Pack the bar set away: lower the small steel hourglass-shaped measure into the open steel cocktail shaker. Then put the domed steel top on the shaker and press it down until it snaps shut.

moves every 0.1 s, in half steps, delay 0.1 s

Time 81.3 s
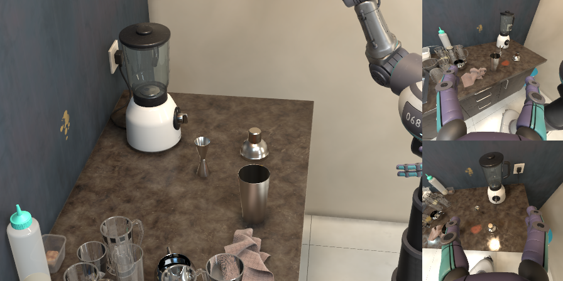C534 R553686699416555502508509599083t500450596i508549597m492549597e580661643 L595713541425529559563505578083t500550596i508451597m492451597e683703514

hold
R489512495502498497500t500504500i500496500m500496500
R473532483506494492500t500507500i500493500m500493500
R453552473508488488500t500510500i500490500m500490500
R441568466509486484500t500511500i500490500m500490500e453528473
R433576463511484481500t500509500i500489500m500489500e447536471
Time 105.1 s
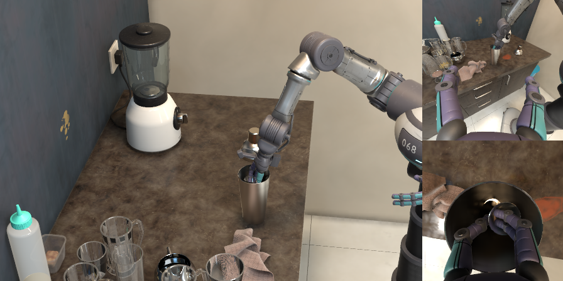C534 R518781609470596499489498599001t500494595i508507596m492507596e560697631 L595732541425529559563505578083t500550596i508451597m492451597e683722514

Rt500500499i500501500m500501500
Rt500500499
Rt500499499i500501500m500501500
Rt500499500i500502501m500502501
R500500500t500499500i500503501m500504501
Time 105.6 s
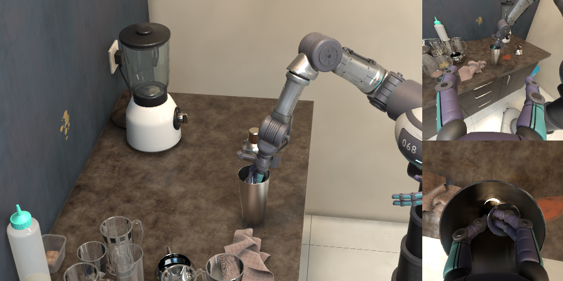C534 R518782609471596497489500599004t500492595i508507595m492506596e559698632 L595732541425529559563505578083t500550596i508451597m492451597e683722514

Rt500499500i500504501
Ri500505501m500505501
Rt500499500
Rm500506501
R497500501i500504501
Rt500498500m500507501
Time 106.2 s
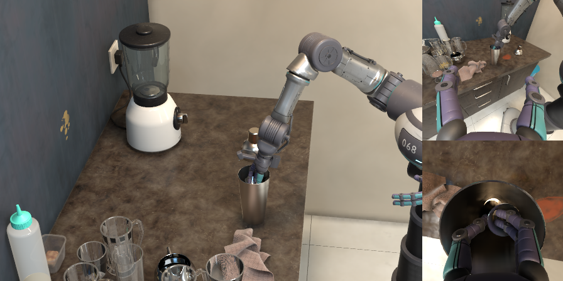C534 R518781609471596497489500599005t500492595i508510595m492507596e559698632 L595732541425529559563505578083t500550596i508451597m492451597e683722514

R500500500
Rm500508501
R500496500
R500482500m500509501
R500464500i500502501
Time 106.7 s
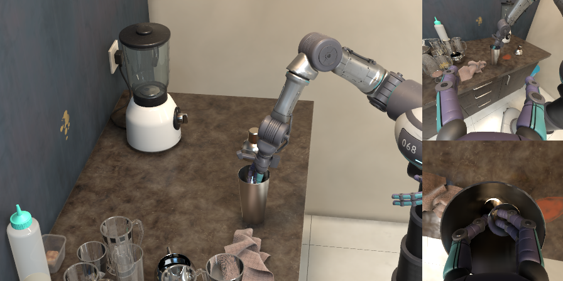C534 R518781609471596497489500599008t500491595i508512596m492509596e559698632 L595732541425529559563505578083t500550596i508451597m492451597e683722514

R502450501i500499500
R502442504t500497500i500499500e521472522
R496434519499502504500t500493500i500504500m500502500
R492430540500504510500t500490500i500508500m500505499
R483440566501506516500t500488501i500512501m500508500
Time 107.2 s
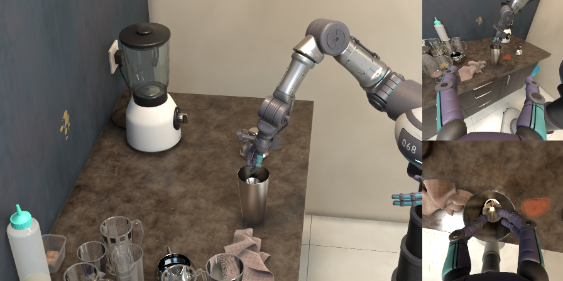C534 R517766612468595497490500600018t500486596i508514596m492516597e564691638 L595732540425529559563505578083t500550596i508451597m492451597e683722514

R478456584501506520500t500488500i500513500m500510500
R477466593500506522500t500488500i500513500m500511500
R477470596501508523500t500490500i500510500m500510500e531484539
R485482599500508524500e533484523
R497494600500508524500e528484505
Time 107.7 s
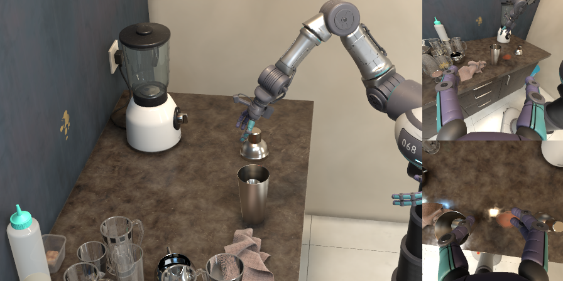C534 R511755636451587500497498600050t500469596i508531597m492530597e572685651 L595732541425529559563505578083t500550596i508451597m492451597e683722514

R512514598501508523500
R526532593500508522500
R537544584501506520500e459522408
R540550576501506520500
R542554576500506522500
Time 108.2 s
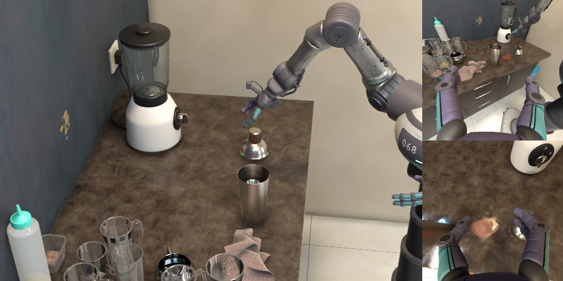C534 R516762660435576504504498600053t500467596i508532597m492532597e572684640 L595732540425529559563505578083t500550596i508451597m492451597e683722514

R545556575501506520500
R544554570502506518500
R540548562500506517500
R530538548499504512500
R520526531500502507500
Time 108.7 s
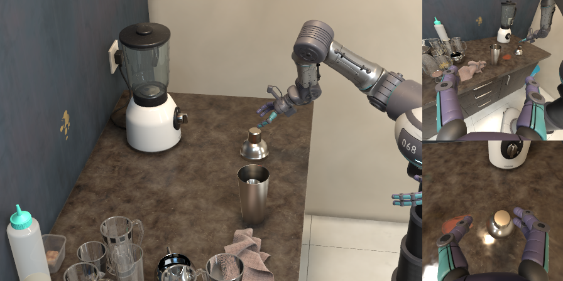C534 R527776679423564508510499600054t500467596i508532597m492532597e557699648 L595732541425529559563505578083t500550596i508451597m492451597e683722514

R510512514
hold
hold
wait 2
R492516502499500502500
R484536501
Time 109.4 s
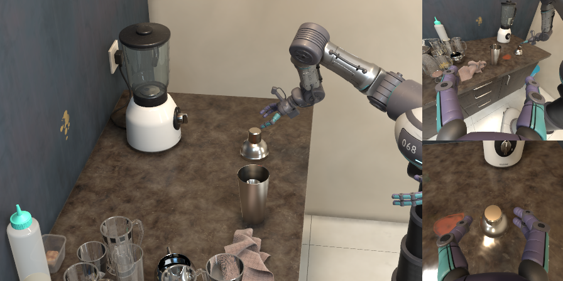C534 R529779682422562508510500599054t500467596i508532597m492532597e555703653 L595732541425529559563505578083t500550596i508451597m492451597e683722514

R480546501
R480546501
R483540500
R487532501
R493518500
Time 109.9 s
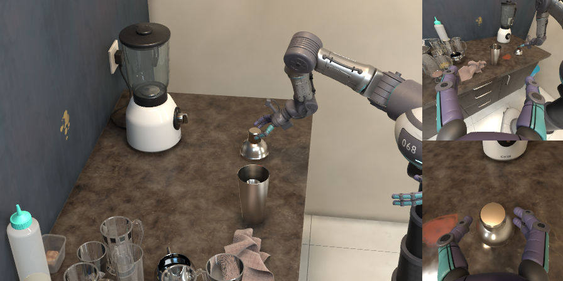C534 R524790682422561508510500599054t500467596i508532597m492532597e552712657 L595732541425529559563505578083t500550596i508451597m492451597e683722514

hold
hold
Rt500503500i500499500m500498500
Rt500506500i500495500m500495500
R500500500
Rt500503500i500495500m500495500
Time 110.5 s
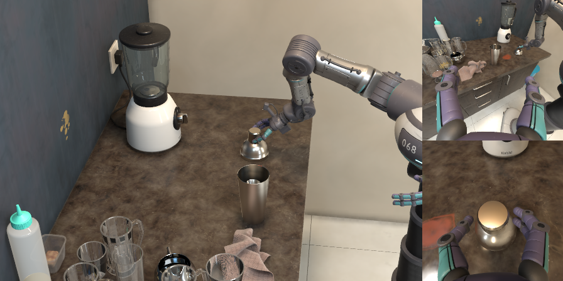C534 R523792682422562508510500599050t500470596i508531597m492531597e551714658 L595732541425529559563505578083t500550596i508451597m492451597e683722514

Ri500495500m500495500
Rt500502500i500495500m500495500
Rt500504500i500495500m500495500
Rt500505500i500495500m500495500
R500500500t500505500i500495500m500495500
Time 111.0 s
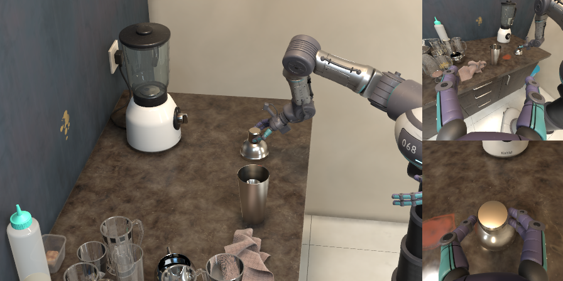C534 R523792682422562508510500599039t500474596i508524597m492524597e551714658 L595732541425529559563505578083t500550596i508451597m492451597e683722514

Rt500501500i500495500m500499500
Rt500512497i500491498m500491498
Rt500524490i500482494m500481494
Rt500533483i500475490m500474490
R500500500t500531484i500475490
Rt500531484i500474489m500474490
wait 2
R501478491500492500500
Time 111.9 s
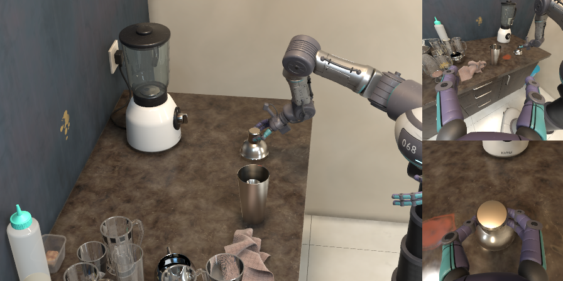C534 R523792682422562508510500599031t500478595i508521597m492521596e551714658 L595732541425529559563505578083t500550596i508451597m492451597e683722514

R503450482500482500500
R504428473499472502500
R504414469500468500500
R504406466500466500500
R503408461500464500500
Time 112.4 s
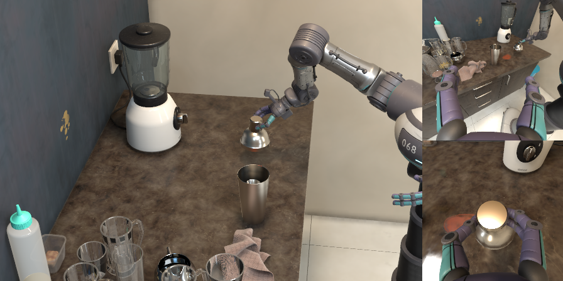C534 R524775676422561491489500599031t500478595i508521597m492521596e555703652 L595732541425529559563505578083t500550596i508451597m492451597e683722514

R504418449500464500500
R506430439500464500500
R506446424500466500500
R504460413500466500500
R506468407500466500500
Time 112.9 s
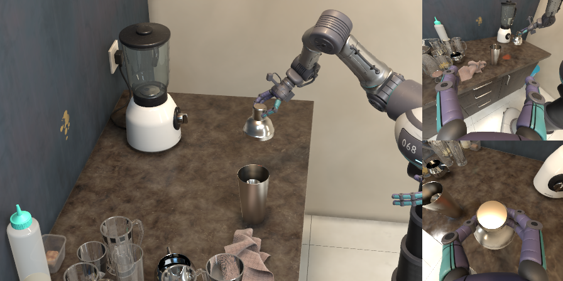C534 R525757659429562466457500590031t500478595i508521597m492521596e566689640 L595732541425529559563505578083t500550596i508451597m492451597e683722514

R507472405500468500500
R506476407500470500500
R505478416499472502500
R504482437499480502500
R504488459500486500500
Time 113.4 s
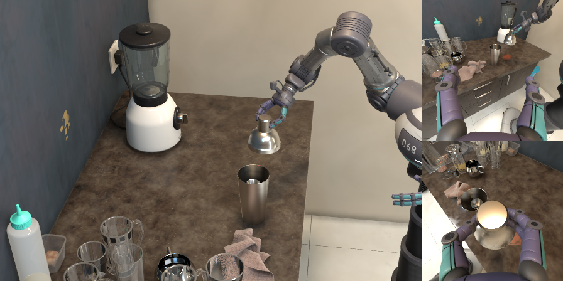C534 R527750634440561448434500575031t500478595i508521597m492521596e576684627 L595732541425529559563505578083t500550596i508451597m492451597e683722514

R502494480
hold
hold
hold
hold
R485502483496502495500
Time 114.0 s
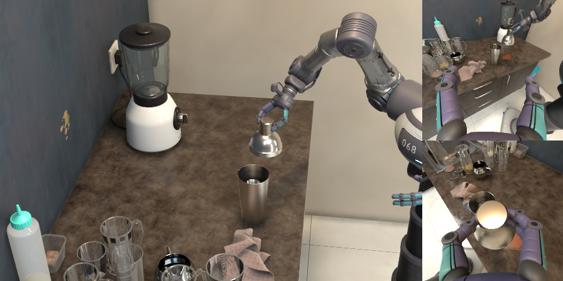C534 R528749630443561445431500572031t500478595i508521597m492521596e578684624 L595732541425529559563505578083t500550596i508451597m492451597e683722514

R470506462494506491500e491516474
R455510445492508487500e490522466
R450512436490508486500e487524469
R455510445490508486500
R466508457494506488500
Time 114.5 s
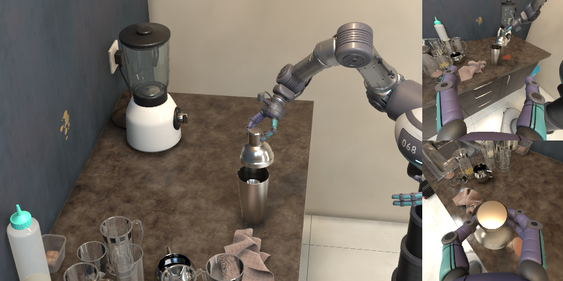C534 R519751619446563445435510575031t500478595i508521597m492521596e576688618 L595732540425529559563505578083t500550596i508451597m492451597e683722514

R480512476496504495500
R496516492498502499500
R505512496
R509504494
R510500490
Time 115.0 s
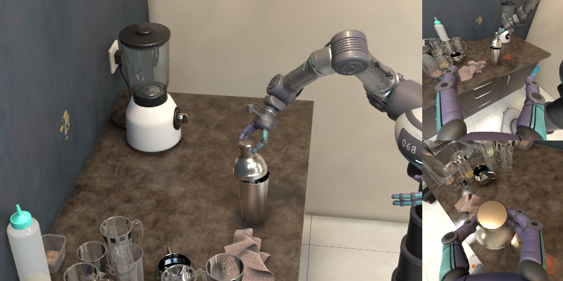C534 R515755613447564444438516577031t500478595i508521597m492521596e574691616 L595732541425529559563505578083t500550596i508451597m492451597e683722514

R511500488500498500500
R507500493499484502500
R503500499498470503500
R498500503495464504500
R499500502495468504500e474510521
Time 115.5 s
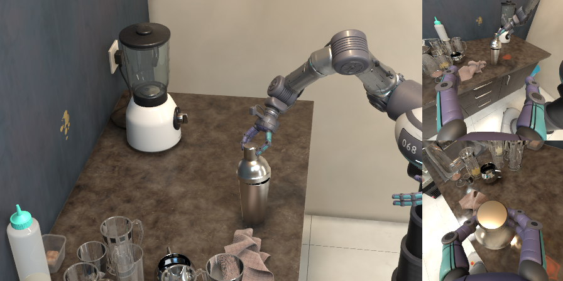C534 R517755611453563438429515569031t500478595i508521597m492521596e573690617 L595732541425529559563505578083t500550596i508451597m492451597e683722514

R503500499499494502500
R503498499502522497500
R502498497503534495500
R502498497503536495500
R503500499502532497500t500530485i500473488
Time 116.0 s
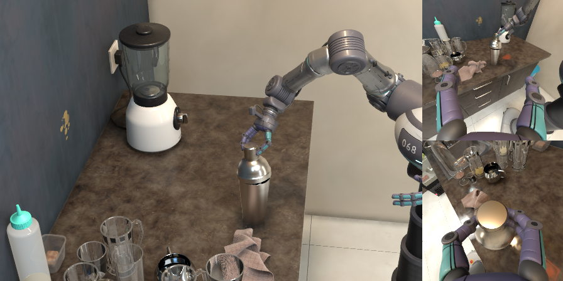C534 R517755611453563439430516570031t500478595i508521597m492521596e573691616 L595732541425529559563505578083t500550596i508451597m492451597e683722514

R503500499504524498500e521494488
R502500501501504498500e504490512
R500498500499488502500e490492522
R503500495504488508500
R508500491511494512500
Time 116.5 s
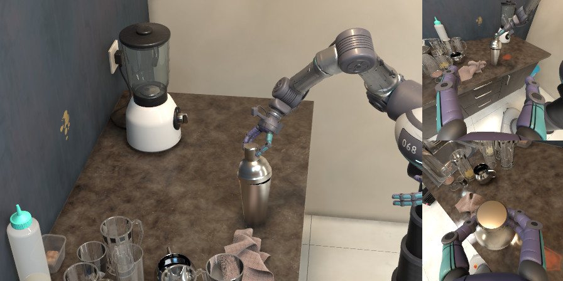C534 R517755611447565446440516578031t500478595i508521597m492521596e576689616 L595732541425529559563505578083t500550596i508451597m492451597e683722514

R511500491512498511500
R507500493509500508500e516498491
R505504493507500507500e510496500
R505506496505500506500e506498499
R504506498e502500497
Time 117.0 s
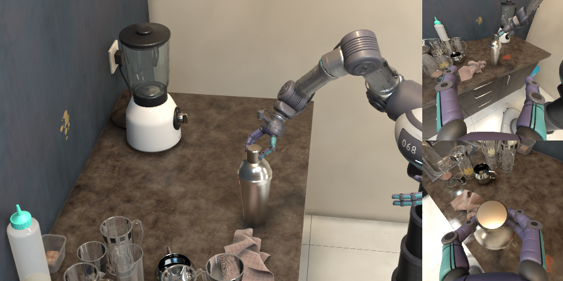C534 R519755609442564450437503578031t500478595i508521597m492521596e580689613 L595732541425529559563505578083t500550596i508451597m492451597e683722514

Re499502497
R500506500501500498500
hold
R499504497
R499498497e501494506
R498490499e500488517
